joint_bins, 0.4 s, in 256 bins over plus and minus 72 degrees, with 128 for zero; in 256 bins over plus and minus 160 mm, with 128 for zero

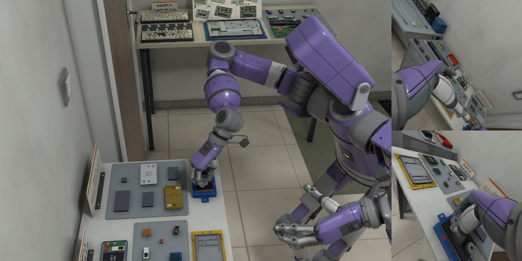R joints 147 57 -117 127 -122 64 -101, 509 -173 55, 0 0 -100, 100 3 0, 16, tips 15 31 124, 24 62 125, 6 62 125, -10 43 55. L joints 92 50 -3 104 84 -88 88, 547 233 342, 18 -93 -31, -91 -28 31, 96, tips 15 12 123, 21 -106 124, 4 -106 125, -13 -107 122. Torso joints 311. Base. Camera 1032 613 1029, -41 -66 -63, -85 53 -1

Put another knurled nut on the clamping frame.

127 126 128 128 127 131 133 3 128 128 128 128 127 127 128 128 128 128 128 128 128 128 128 128 128 128 128 255 128 128 128 128 128 128 128 128 128 128 128 128 128 128 128 128
